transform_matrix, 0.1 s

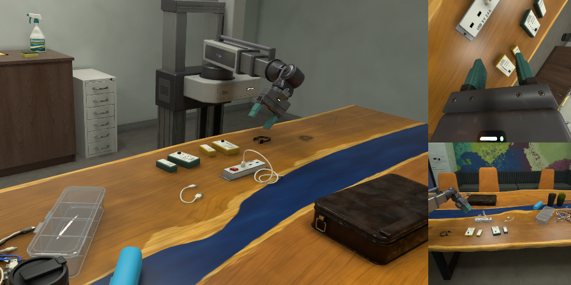R 548 -253 145, -13 -61 -78, -48 -65 59, 56. Base. Camera 1457 -1308 545, -69 64 -33, 67 74 6
matrix: 0.869 -0.478 -0.125 0.548 -0.447 -0.652 -0.612 -0.253 0.211 0.588 -0.781 0.145; gripper: 0.056
base: 0.000 0.000 0.000

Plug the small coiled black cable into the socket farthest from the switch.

matrix: 0.964 -0.217 -0.155 0.533 -0.265 -0.708 -0.655 -0.233 0.033 0.672 -0.740 0.153
